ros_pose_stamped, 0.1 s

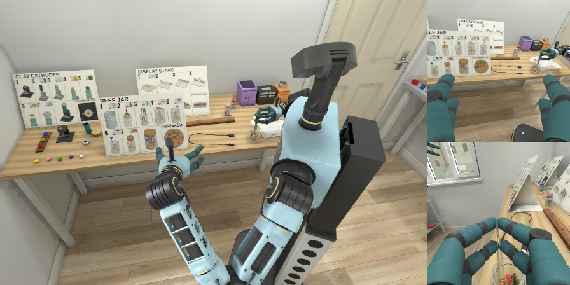R 249 -415 993, 77 62 -13, 61 -78 -11, 0, tips 18 -9 130, 19 5 130, -19 8 131, -19 -8 130. L 411 176 1218, 26 -89 -38, -94 -32 10, 112, tips 19 66 131, 19 -66 131, -19 -66 131, -19 66 131. Base. Camera 149 661 1771, 22 -70 -68, -95 -32 3
right_pose: {position: {x: 0.2486, y: -0.4154, z: 0.9931}, orientation: {x: -0.720, y: -0.210, z: -0.610, w: 0.256}}
right_gripper: {position: 0.0000}
right_thumb: {thumb_x: 0.0185, thumb_y: -0.0088, thumb_z: 0.1304}
right_index: {index_x: 0.0186, index_y: 0.0047, index_z: 0.1299}
right_middle: {middle_x: -0.0186, middle_y: 0.0082, middle_z: 0.1307}
right_ring: {ring_x: -0.0186, ring_y: -0.0079, ring_z: 0.1305}
left_pose: {position: {x: 0.4106, y: 0.1758, z: 1.2178}, orientation: {x: 0.691, y: -0.462, z: 0.428, w: 0.355}}
left_gripper: {position: 0.1117}
left_thumb: {thumb_x: 0.0186, thumb_y: 0.0661, thumb_z: 0.1310}
left_index: {index_x: 0.0186, index_y: -0.0661, index_z: 0.1310}
left_middle: {middle_x: -0.0186, middle_y: -0.0661, middle_z: 0.1310}
left_ring: {ring_x: -0.0186, ring_y: 0.0662, ring_z: 0.1310}
base: {forward: 0.0000, left: 0.0000, turn_left: 0.000}

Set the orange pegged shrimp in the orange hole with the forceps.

right_pose: {position: {x: 0.2488, y: -0.4146, z: 0.9913}, orientation: {x: -0.720, y: -0.209, z: -0.610, w: 0.255}}
right_thumb: {thumb_x: 0.0185, thumb_y: -0.0023, thumb_z: 0.1279}
right_index: {index_x: 0.0186, index_y: -0.0073, index_z: 0.1239}
right_middle: {middle_x: -0.0186, middle_y: -0.0032, middle_z: 0.1254}
right_ring: {ring_x: -0.0186, ring_y: 0.0039, ring_z: 0.1247}
left_pose: {position: {x: 0.4104, y: 0.1759, z: 1.2178}, orientation: {x: 0.691, y: -0.461, z: 0.428, w: 0.355}}
base: {forward: -0.0001, left: -0.0001, turn_left: 0.000}
